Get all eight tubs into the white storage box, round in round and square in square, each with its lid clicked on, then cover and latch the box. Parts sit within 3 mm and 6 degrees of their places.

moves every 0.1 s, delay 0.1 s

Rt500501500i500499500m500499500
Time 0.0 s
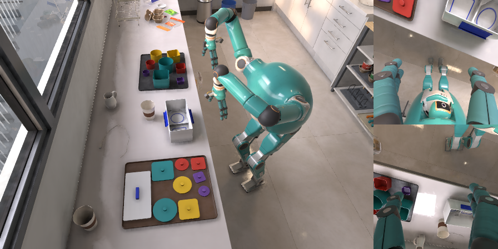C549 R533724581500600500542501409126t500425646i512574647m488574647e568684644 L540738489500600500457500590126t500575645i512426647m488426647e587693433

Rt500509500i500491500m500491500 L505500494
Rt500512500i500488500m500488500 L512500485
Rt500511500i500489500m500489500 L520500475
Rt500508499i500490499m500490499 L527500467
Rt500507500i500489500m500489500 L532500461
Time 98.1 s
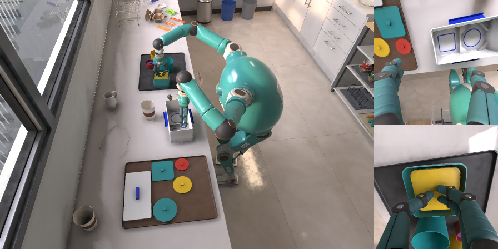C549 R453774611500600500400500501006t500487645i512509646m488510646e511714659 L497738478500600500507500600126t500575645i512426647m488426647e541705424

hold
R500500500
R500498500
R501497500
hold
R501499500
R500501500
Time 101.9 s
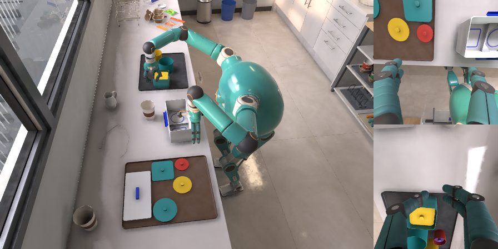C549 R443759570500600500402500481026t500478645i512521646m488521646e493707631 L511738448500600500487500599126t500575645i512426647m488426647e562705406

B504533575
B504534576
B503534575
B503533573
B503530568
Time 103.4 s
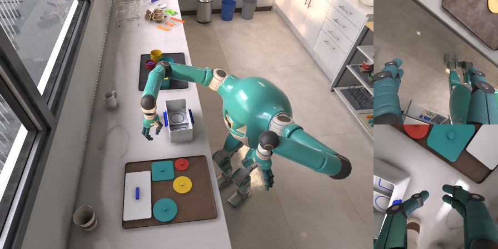C549 R455759461500600500424500435026t500478645i512521646m488521646e468707534 L575738388500600500439500579126t500575645i512426647m488426647e644705377

R504506491500506500500
R507512482500513500500
R509515476500516500500
R510516474500517500500
R510517474500518500500
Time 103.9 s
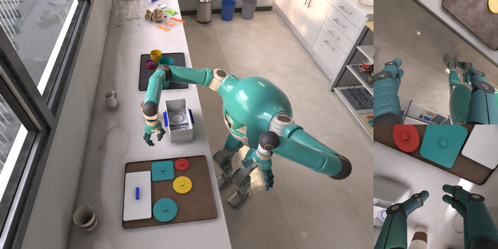C549 R458764452500600500413500450026t500478645i512521646m488521646e468709528 L575738388500600500439500579126t500575645i512426647m488426647e644705377

R510517474500518500500
R510517473500518500500
R510518474500518500500
R508521480500514500500e505508482
R506524486500510500500e504507487
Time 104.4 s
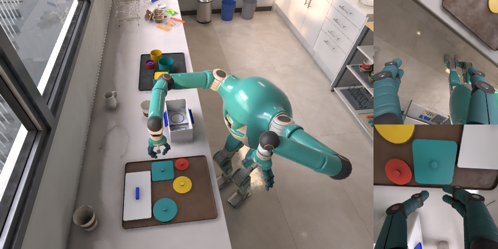C549 R463774438500600500402500482026t500478645i512521646m488521646e471713513 L575738388500600500439500579126t500575645i512426647m488426647e644705377

R503521493
R501516498499501500500
R500511500
R500506500
R500502500
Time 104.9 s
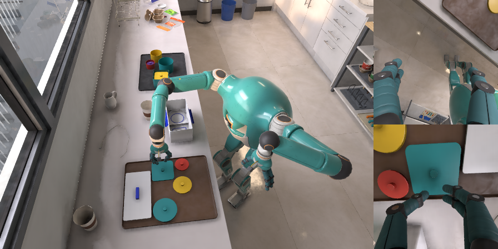C549 R465783436500600500401500488026t500478645i512521646m488521646e472717510 L575738388500600500439500579126t500575645i512426647m488426647e644705377

hold
hold
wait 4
R502501489
R504503479
R505509479
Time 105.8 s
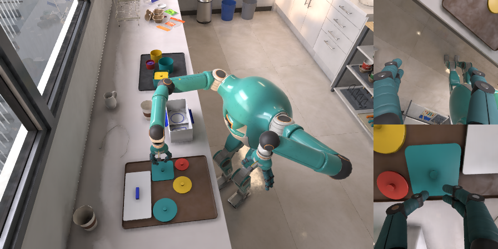C549 R465783434500600500401500488026t500478645i512521646m488521646e472718508 L575738388500600500439500579126t500575645i512426647m488426647e644705377

R503513485500501500500
R501513492
R500510498
R500507500
R500504500
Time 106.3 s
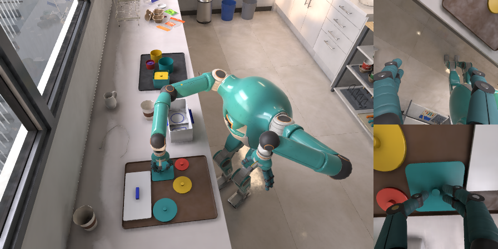C549 R466789427500600500401500489026t500478645i512521646m488521646e475722501 L575738388500600500439500579126t500575645i512426647m488426647e644705377

hold
hold
Rt500504500i500496500m500496500
hold
Rt500504500i500496500
Rt500504500i500496500m500496500
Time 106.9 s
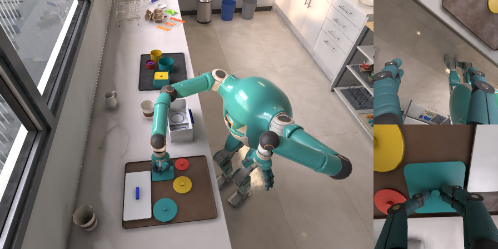C549 R466790427500600500401500489021t500480645i512519646m488519646e475722501 L575738388500600500439500579126t500575645i512426647m488426647e644705377

Rt500504500i500496500m500496500
Rt500499500i500496500
R500501500i500496500m500496500
Rt500498500i500496500m500496500
Ri500496500m500496500
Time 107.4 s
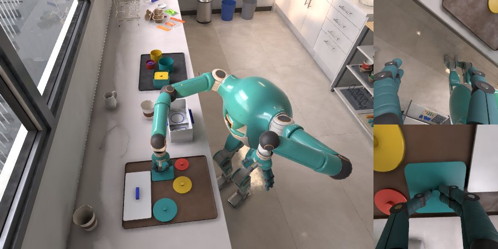C549 R466790427500600500401500488015t500482645i512514646m488514646e475723501 L575738388500600500439500579126t500575645i512426647m488426647e644705377

Ri500496500m500496500
Ri500496500m500496500
Ri500495500m500496500
Ri500501500m500496500
Ri500501500m500496500
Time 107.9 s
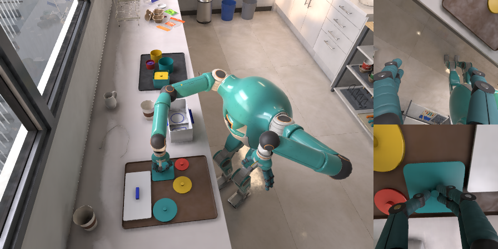C549 R466790427500600500401500489011t500481645i512509647m488509646e475722501 L575738388500600500439500579126t500575645i512426647m488426647e644705377

Rt500501500i500499500m500500499
Rt500508498i500493498m500495498
Rt500515494i500488495m500491495
Rt500519492i500486494m500487494
Rt500517492
Ri500487494
Rm500488495
Rt500516493
hold
R500494500
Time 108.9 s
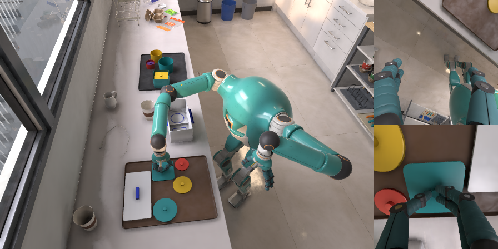C549 R466790427500600500401500488006t500484645i512507646m488507646e475723501 L575738388500600500439500579126t500575645i512426647m488426647e644705377

R500483500
R500469502
R500458505e501477506
R499455515e498472514
R498459530
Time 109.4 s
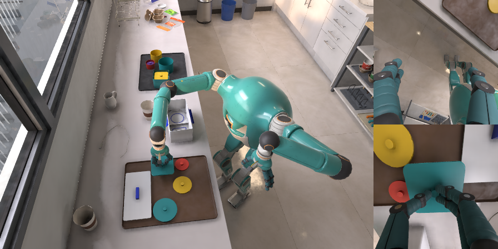C549 R466773430500600500401500489006t500484645i512507646m488507646e475713505 L575738388500600500439500579126t500575645i512426647m488426647e644705377

R497467542
R497476549501501500500
R497480552
R497483553
R496485554500501499500e497491554
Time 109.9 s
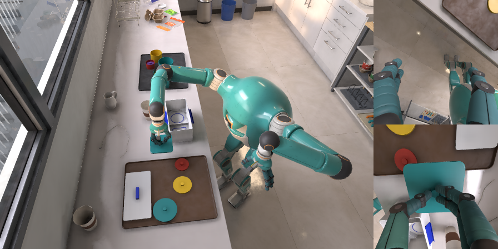C549 R464760453499600500401499490006t500484645i512507646m488507646e470706525 L575738388500600500439500579126t500575645i512426647m488426647e644705377

R496487555e501491553
R496490555
R497492555501501500500
R497495555
R496496555
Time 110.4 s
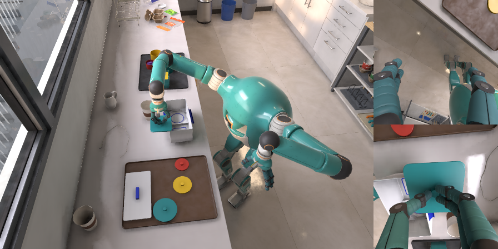C549 R462754484499600499400499491006t500484645i512507646m488507646e470703555 L575738388500600500439500579126t500575645i512426647m488426647e644705377

R496497555501501499500
R496496555
R496496555500501500500
R497497556
R497497556
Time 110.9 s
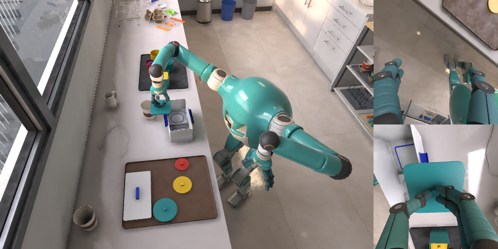C549 R460752514500600499400500493006t500484645i512507646m488507646e480706582 L575738388500600500439500579126t500575645i512426647m488426647e644705377

R496496555501501500500
R496497555
R496497555e531510530
R496496555500501500500e531511527
R496496555e530510523
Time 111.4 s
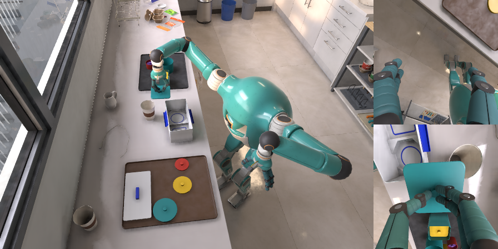C549 R458750545500600500400500494006t500484645i512507646m488507646e497710603 L575738388500600500439500579126t500575645i512426647m488426647e644705377

R496497555e531506520
R496498555501501500500e532498516
R497498555e531494513
R497499554500501500500e529493510
R496501555e526493507
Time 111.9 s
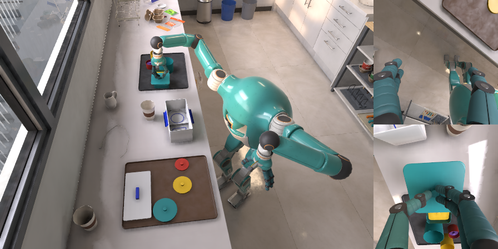C549 R456748576500600500400500496006t500484645i512507646m488507646e515712614 L575738388500600500439500579126t500575645i512426647m488426647e644705377

R495504555501501501500
R495507555501501501500
R496509554
R496511554500501500500
R496513554e504504502
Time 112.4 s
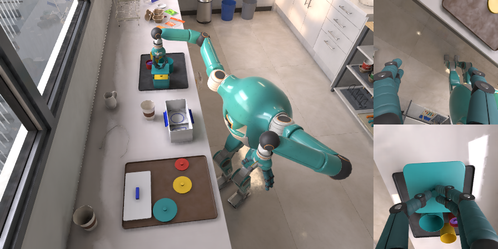C549 R454752606500600500400500497006t500484645i512507646m488507646e525710617 L575738388500600500439500579126t500575645i512426647m488426647e644705377

R496516548501501501500e501507502
R497520538
R498521525
R499520511
R499515502
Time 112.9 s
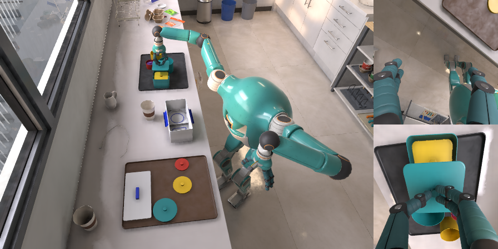C549 R453762627500600500400500498006t500484645i512507646m488507646e526713618 L575738388500600500439500579126t500575645i512426647m488426647e644705377

R500508499
R500504499
hold
hold
hold
R501499490
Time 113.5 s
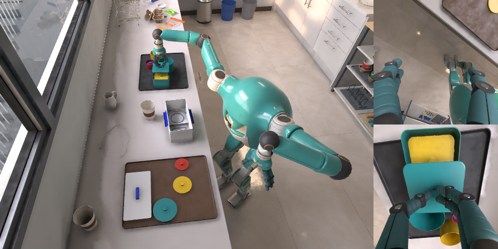C549 R453765627500600500400500498006t500484645i512507646m488507646e527714618 L575738388500600500439500579126t500575645i512426647m488426647e644705377

R502500479500501500500
R502500472
R501500470499501499500
R501504476
R501507484e500504501
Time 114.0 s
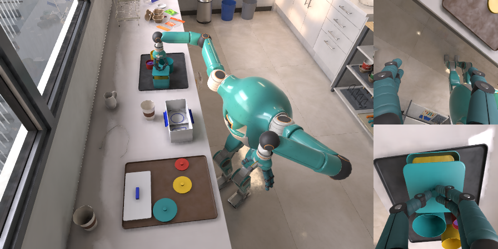C549 R453765616500600500400500500006t500484645i512507646m488507646e528713618 L575738388500600500439500579126t500575645i512426647m488426647e644705377

R501507493
R500506498
R500504500
hold
hold
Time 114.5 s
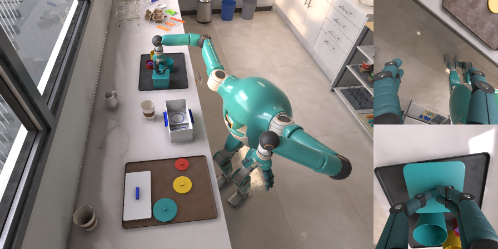C549 R454769612500600500400500500006t500484645i512507646m488507646e528714619 L575738388500600500439500579126t500575645i512426647m488426647e644705377

R500502500
R500505500
R500507500
R500509501
R500512501
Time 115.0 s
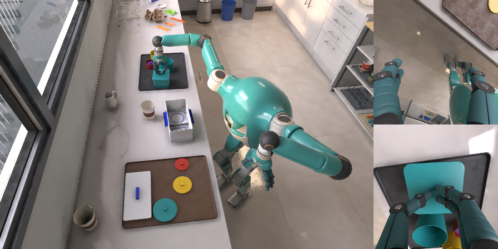C549 R453769611500600500400500500006t500484645i512507646m488506645e528715619 L575738388500600500439500579126t500575645i512426647m488426647e644705377

R500515501
R500516501
R500516501
R500517501
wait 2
R500511501
